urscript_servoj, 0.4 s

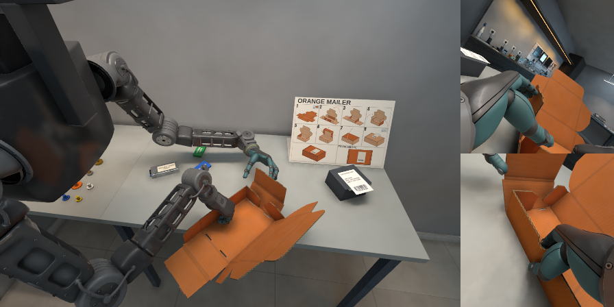R joints 21 7 -61 97 0 -89 71, 404 66 866, -20 10 -97, 97 -13 -21, 0, tips 21 39 122, 21 54 123, 5 47 120, -12 48 119. L joints 12 17 2 71 107 -73 -26, 536 179 972, -19 -96 -21, -94 24 -26, 86, tips 15 4 125, 20 -96 126, 5 -98 125, -12 -99 121. Torso joints 464. Base. Camera 505 -424 1607, -9 75 -66, 99 10 -2
servoj([0.3628, 0.1263, -1.0649, 1.6996, 0.0007, -1.5546, 1.2344]) # right
rq_move(255) # right
set_thumb([0.021, 0.039, 0.122]) # right
set_index([0.021, 0.054, 0.123]) # right
set_middle([0.005, 0.047, 0.120]) # right
set_ring([-0.012, 0.048, 0.119]) # right
servoj([0.2065, 0.2906, 0.0297, 1.2313, 1.8720, -1.2661, -0.4510]) # left
rq_move(25) # left
set_thumb([0.015, 0.004, 0.125]) # left
set_index([0.020, -0.096, 0.126]) # left
set_middle([0.005, -0.098, 0.125]) # left
set_ring([-0.012, -0.099, 0.121]) # left
set_torso([0.464])
set_base([0.000, 0.000, 0.0000])

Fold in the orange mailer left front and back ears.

servoj([0.3592, 0.1258, -1.0644, 1.6866, 0.0261, -1.5545, 1.2178]) # right
set_thumb([0.020, 0.071, 0.104]) # right
set_index([0.020, 0.037, 0.115]) # right
servoj([0.1917, 0.3236, 0.0214, 1.2970, 1.8920, -1.2491, -0.3981]) # left
rq_move(26) # left
set_index([0.021, -0.097, 0.126]) # left
set_middle([0.004, -0.098, 0.125]) # left
set_ring([-0.012, -0.098, 0.121]) # left
set_base([0.000, 0.000, -0.0001])
